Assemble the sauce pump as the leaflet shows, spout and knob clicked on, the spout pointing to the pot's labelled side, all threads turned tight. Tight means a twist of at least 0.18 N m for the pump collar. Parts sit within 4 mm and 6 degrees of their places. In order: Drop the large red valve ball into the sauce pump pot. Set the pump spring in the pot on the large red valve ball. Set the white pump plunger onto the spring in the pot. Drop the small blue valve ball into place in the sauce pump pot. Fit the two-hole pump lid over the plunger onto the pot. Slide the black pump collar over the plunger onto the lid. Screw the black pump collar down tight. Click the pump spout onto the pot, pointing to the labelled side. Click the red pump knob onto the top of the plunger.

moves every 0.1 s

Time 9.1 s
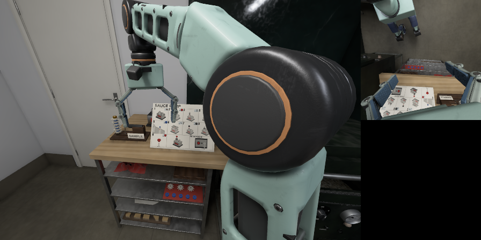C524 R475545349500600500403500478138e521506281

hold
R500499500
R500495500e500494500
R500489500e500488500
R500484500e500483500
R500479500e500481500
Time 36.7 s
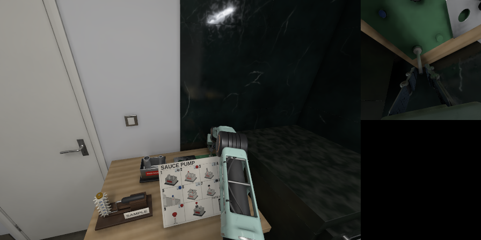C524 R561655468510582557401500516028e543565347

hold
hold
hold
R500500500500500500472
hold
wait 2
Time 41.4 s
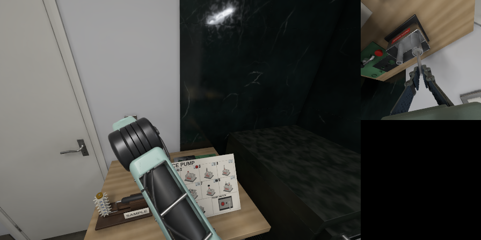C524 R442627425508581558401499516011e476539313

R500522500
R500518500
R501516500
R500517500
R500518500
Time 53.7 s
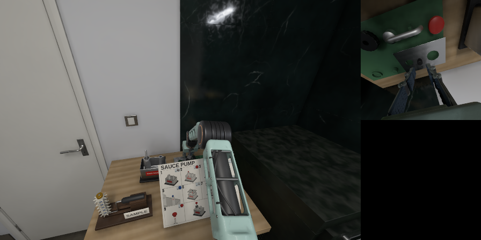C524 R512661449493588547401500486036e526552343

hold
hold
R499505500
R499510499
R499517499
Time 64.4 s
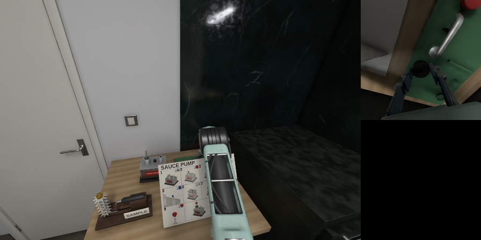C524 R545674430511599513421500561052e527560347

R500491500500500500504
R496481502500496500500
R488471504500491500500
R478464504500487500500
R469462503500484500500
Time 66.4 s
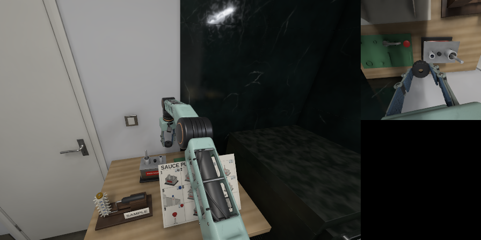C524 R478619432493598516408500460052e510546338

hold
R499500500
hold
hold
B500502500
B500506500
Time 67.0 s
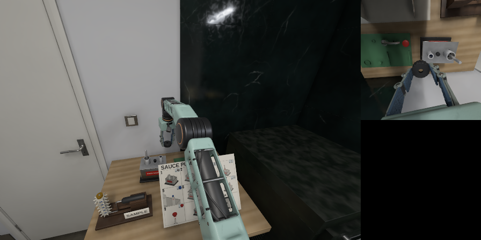C524 R477619432492598516409500459052e509547338

B500513500
B501519500
B501525500
B501529500
B500532501
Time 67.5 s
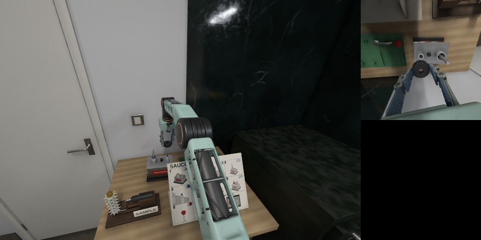C524 R477619432493598516409500459052e511547338

B500533501
B501534500
B501532500
B501529500
B500525500
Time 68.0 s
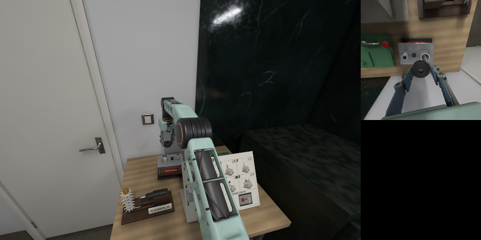C524 R477619432493598516409500459052e511547338

B500520500
B500513500
B500506500
hold
hold
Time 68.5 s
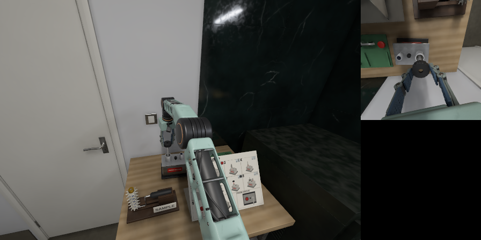C524 R477619432493598516409500459052e509547338

hold
hold
R500501500
R500504500
R500509501
R500515501
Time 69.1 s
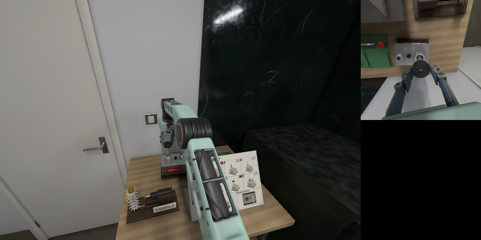C524 R477621432493598516409500459052e509547338

R500519500
R500521499
R500520500
R500521500
R500521500
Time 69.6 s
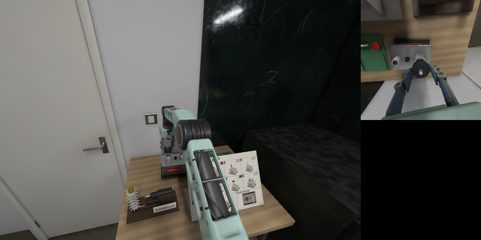C524 R477632432493598516409500459052e509549339

R500520500
R500518500
R500514499
R500509500500501500500
R499505499500506500500
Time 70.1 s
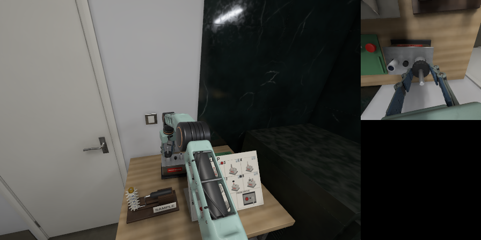C524 R477641433493598516409500459052e509552341

R499503499500511500500
R499503499500516500500
R499503499500519500500
R499503499500519500500
R499503499500519500500
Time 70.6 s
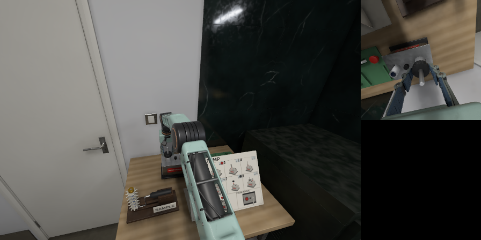C524 R477641433497598518401500487052e505551340

R499503499500520500500
R499503499500520500500
R499503499500518500500
R499503499500515500500
R499503499500509500500
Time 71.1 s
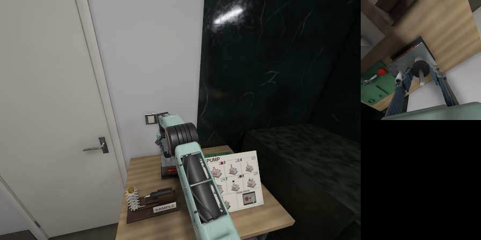C524 R477641433503598517402500521052e500553339

hold
hold
R499503499500500500510
hold
hold
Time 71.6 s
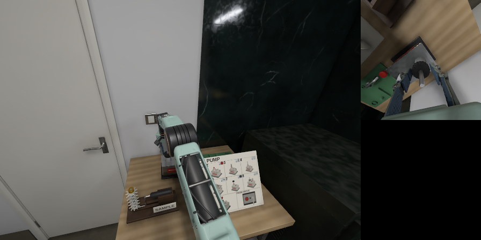C524 R477642432504598517403500523062e500554339

hold
hold
R500500501498498500500
R500500501496495501500
R500501501494492502500
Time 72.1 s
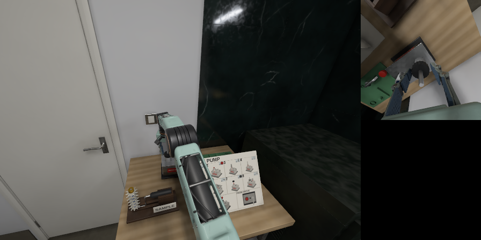C524 R477642432503599514402500520062e501556340

R500500502493490502500
R501500502492489501500
R500501501493488501500
R500501501496482500500
R500500500499474499500
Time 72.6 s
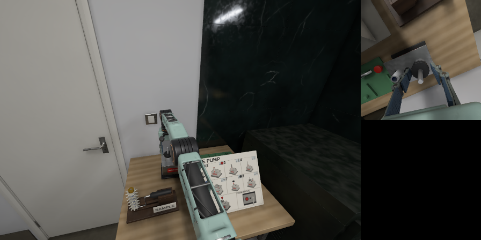C524 R477642433499600503400499495062e503572347

R500500500500463499500
R500500500500454499500
R501501500500449499500
R500500500500448499500
R500500500501448499500
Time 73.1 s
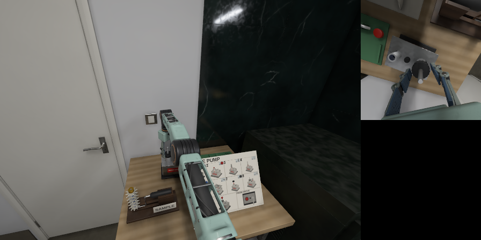C524 R477641433499600502438501421062e504573348

R499500500501448499500
R500499500500448498500
R500500500500449498500
R500501500500449499500
R500500500501448499500
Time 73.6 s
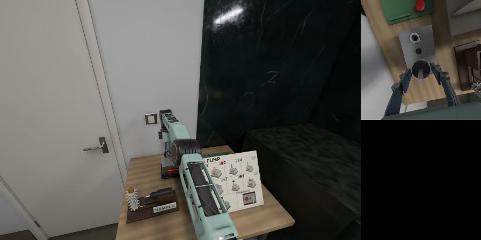C524 R477642433499600502531503405062e505573348

R500500500501448499500
R500500500500450499500
R500500500500458499500
R499500500500469499500
R500500500500483499500
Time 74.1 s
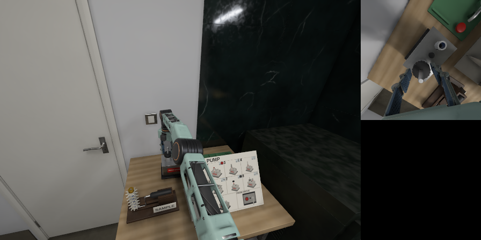C524 R477642433499600503591502459062e506573348

hold
hold
R500499500500500500487
hold
hold
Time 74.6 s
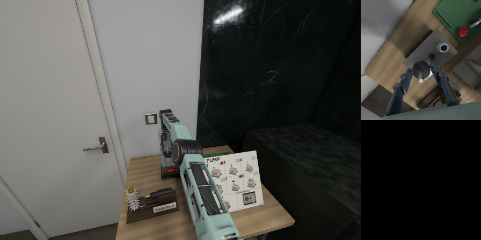C524 R477641433500600502593501464054e506574348

hold
R499501500500503501500
R499501500500513501500
R499501501500525501500
R499501501500539501500
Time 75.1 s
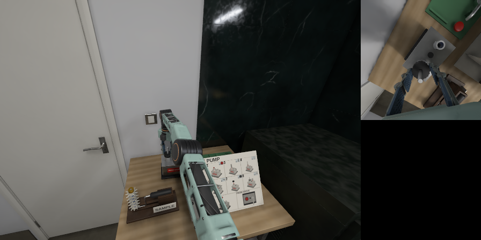C524 R477641433500600502584501446052e505574348

R499501501500549502500
R499501501501553502500
R499501501501554502500
R499501501501555502500
R499501501501554502500
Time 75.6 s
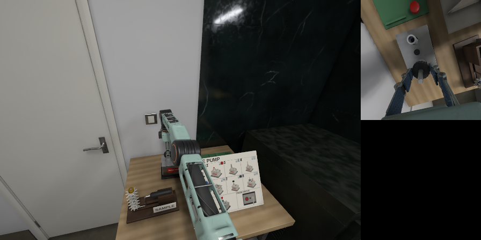C524 R477642433500600502501502400052e504574348

R499501501501553502500
R499501501501554502500
R499501501500555502500
R499501501500554501500
R499501501500554502500
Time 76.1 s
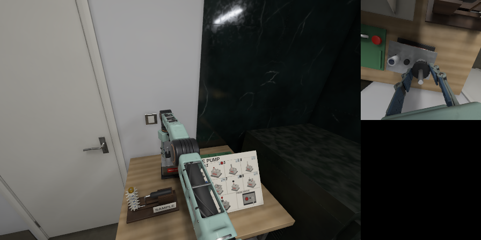C524 R477642433500600503416501446052e503572348

R499501501500554502500
R499501501500554502500
R499500501500554503500
R499500501500554503500
R499500501500554503500
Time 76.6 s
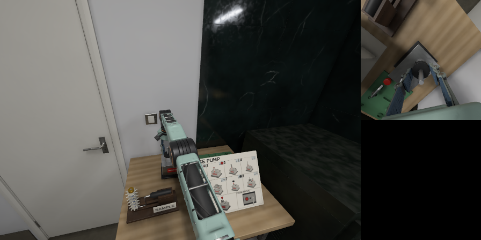C524 R477642433501600502411500545052e502573347

R499500501501554503500
R499500501501553503500
R499500501501553503500
R499500501501554502500
R499500501501554502500
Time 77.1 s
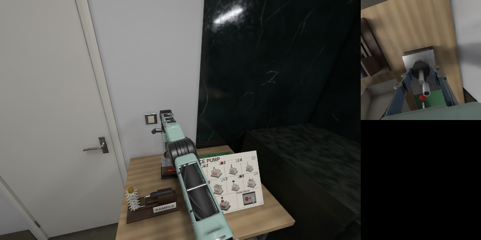C524 R477642433500600502491498600052e501574347

R499500501501553502500
R500500501501544501500
R499500501500533500500
R499500501500518500500
hold
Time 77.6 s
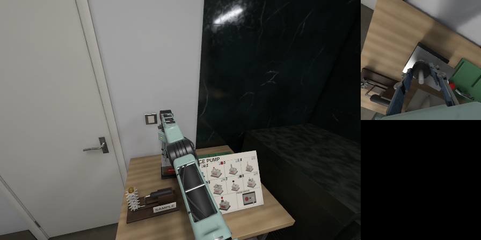C524 R477642433500600502559499581052e500574347

hold
R499500500501500501510
hold
R500500500500499500500
hold
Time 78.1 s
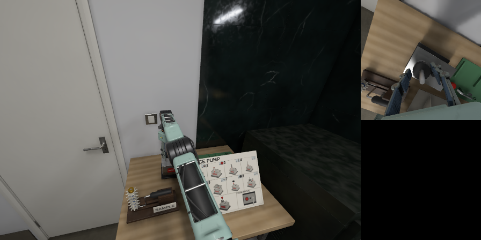C524 R477642433499600503559498581062e500572346

R501500501500498500500
R500499500500488500500
R500500500500474499500
R501500500500461499500
R501500500500451499500
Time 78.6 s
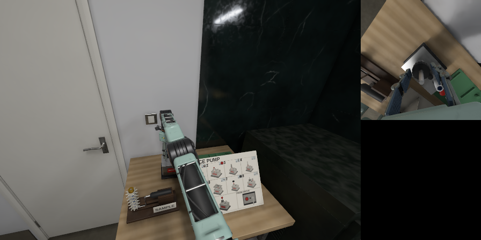C524 R477642433499600502526498597062e501573347

R500500500501447499500
R500501500501446498500
R500500500500446498500
R500499500500446499500
R500500500500446499500
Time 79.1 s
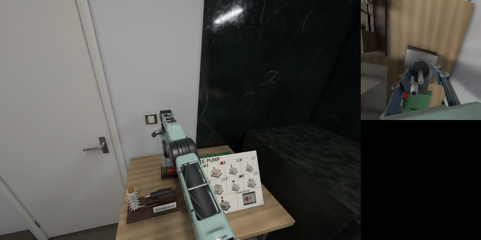C524 R477642433499600503431497572062e502572347

R500499499500447499500
R500500500500446498500
R500500500500446498500
R500500500500446499500
R500500500500447499500
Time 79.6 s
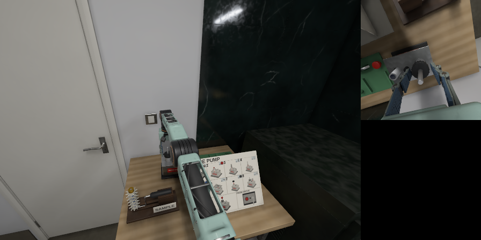C524 R477642433499600502402500478062e503573347

R500500499500447499500
R500500499500446499500
R500500500501446499500
R500500500501446499500
R500500500500446498500
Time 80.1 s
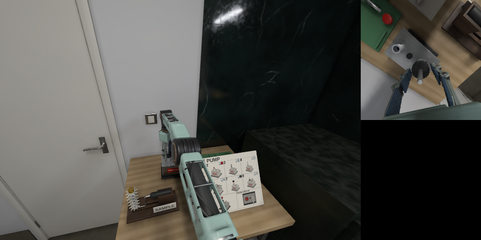C524 R477642433499600503467502406062e505571347

R500500500500446498500
R500501500500446499500
R500499500501446499500
R500500500501446499500
R500500500500448499500
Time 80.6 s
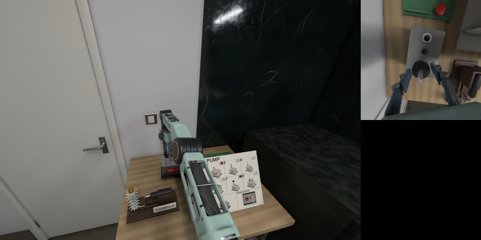C524 R477642433499600503564503423062e506571348

R500500500500456499500
R500500500500467499500
R500499500500482499500
hold
hold
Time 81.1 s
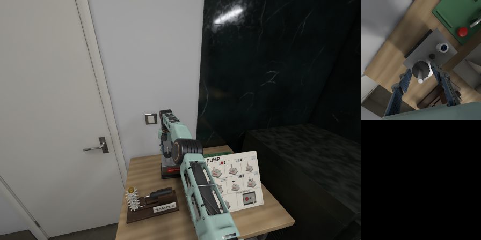C524 R477642433499600502593501464062e506573348

R500501500500500500487
hold
hold
R499500500
R499500500500502501500
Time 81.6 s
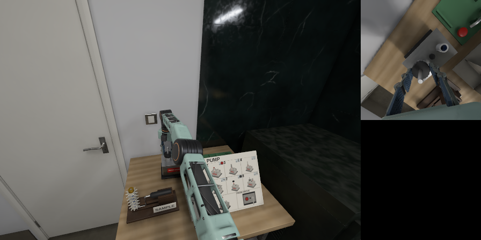C524 R477642433500600502593501464052e506573348

R499500500500513501500
R499500500500526501500
R499500500500539501500
R499500500500549502500
R499500500501553502500
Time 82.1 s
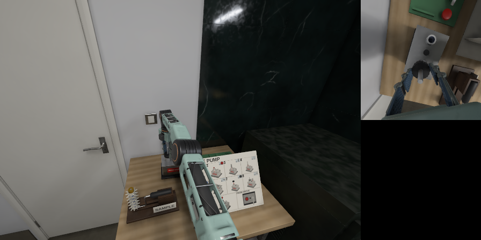C524 R477642433500600502559502420052e505573348

R499500500501554502500
R499500500500554502500
R499500500500554502500
R499500500500554502500
R499500500500554502500
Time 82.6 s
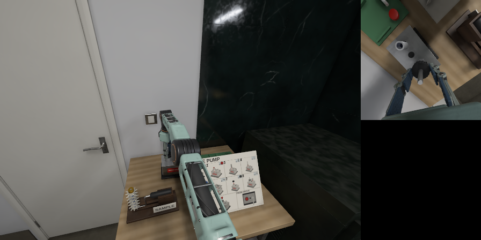C524 R477642433499600502462502408052e504573348

R499500500500554501500
R499500500500554501500
R499500500500554502500
R499500500500554502500
R499500500500554503500
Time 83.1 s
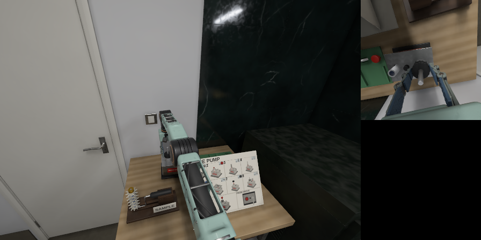C524 R477642433501600503401501485052e502572347

R499500500500554503500
R500500500500555503500
R500500500500554503500
R499500500500554503500
R499500500500554503500
